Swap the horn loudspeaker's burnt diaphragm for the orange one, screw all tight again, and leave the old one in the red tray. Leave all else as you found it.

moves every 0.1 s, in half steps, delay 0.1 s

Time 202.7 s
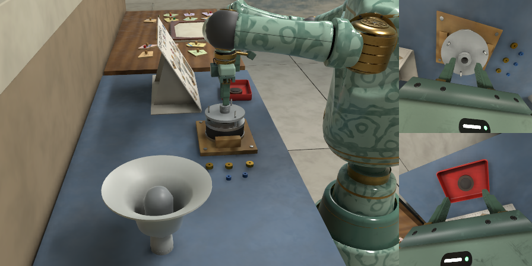C529 R532645652500600500499500400075e603607650 L516638555500600500507500400046e511562484

L472484380
L471494378
L472500380
L472502380
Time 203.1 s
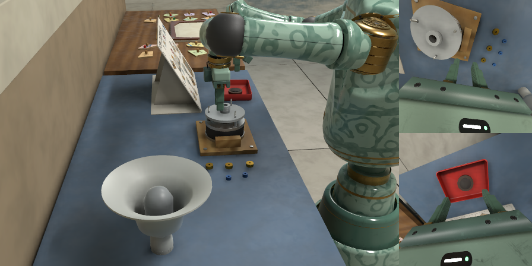C529 R532645652500600500499500400075e603607650 L509635530500600501507501400029e512561459

L472504380
L473508384
L476534396
L480564413
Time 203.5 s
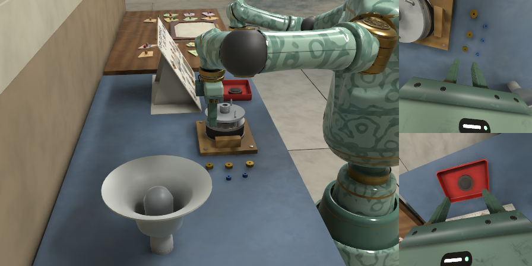C529 R532645652500600500499500400075e603607650 L504638507500600501507501400029e520564438

L484594439
L491606462
L496598480
L499582492
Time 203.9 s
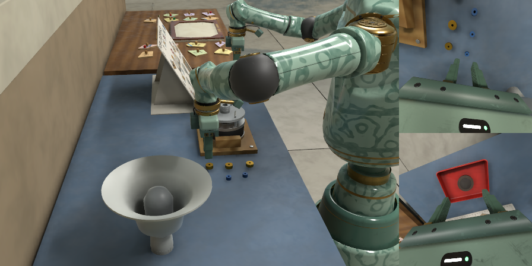C529 R532645652500600500499500400075e603607650 L502658498501600500507500400029e522575433

L499558498
L500536500
L500516500
hold
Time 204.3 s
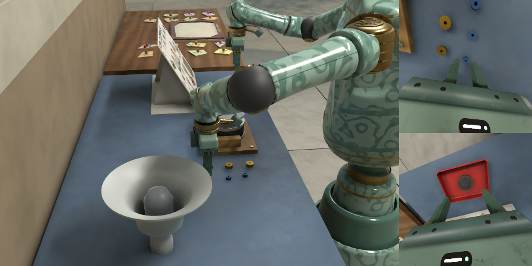C529 R532645652500600500499500400075e603607650 L501667497501600500506500400029e521579435

hold
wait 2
L502512499
L501524497
L499530498
